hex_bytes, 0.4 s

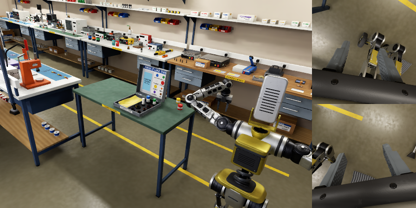R 1191 830 1046, 4 93 38, 100 0 -9, 66. L 548 767 1524, 0 100 0, 91 0 -41, 51. Base. Camera 1019, 2 44 90, 100 -5 0

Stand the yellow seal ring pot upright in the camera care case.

7F57FC7FE8008008006768008008008008008008A784A800840
